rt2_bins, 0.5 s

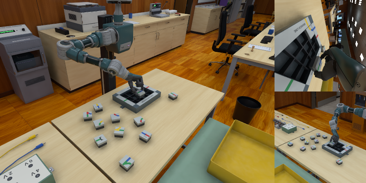R 502 -306 935, 62 -7 -78, 13 99 1, 27, tips 15 18 124, 16 74 125, 6 45 63, -10 43 56, -22 42 51. Base. Camera 1041 -1070 1515, -50 69 -53, 79 61 4

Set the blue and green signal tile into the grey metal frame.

0 130 131 125 125 134 136 224 128 128 128 128 128 128 128 128 128 128 128 128 128 128 128 128 128 128
